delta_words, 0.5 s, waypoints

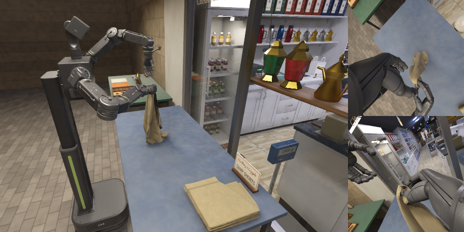R -160 383 1269, -20 27 94, 97 -5 22, 0, tips 16 42 101, 19 51 106, 3 45 105, -11 41 102, -23 43 92. L -154 288 1330, 25 75 -62, 29 -67 -69, 55, tips 13 -5 105, 17 -72 106, 3 -73 105, -11 -74 102, -23 -75 92. Base. Camera 835, 0 43 90, 100 0 0

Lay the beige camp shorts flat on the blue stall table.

R right 6 up 4 near 8 cw 1t504528480i497473487m501489494r500500500l500501500 L left 15 up 20 away 40 tipaway 1 cw 13t500500500i500500500m500500500r500500500l499500500 B500500500
